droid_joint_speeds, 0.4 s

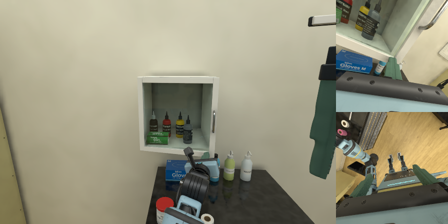R joints 150 6 -74 79 -47 113 -91, 299 18 525, 0 0 -100, 0 -100 0, 110. L joints 48 1 14 101 -21 -40 26, 658 432 269, 90 45 2, 42 -86 28, 0. Torso joints 477. Camera 126 70 591, 65 73 -22, 75 -66 0

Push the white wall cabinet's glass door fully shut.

[0.00, 0.00, 0.00, 0.00, 0.00, 0.00, 0.00, 0.00, 0.30, 0.02, 0.08, -0.41, -0.02, -0.01, 0.07, 1.00, 0.000]
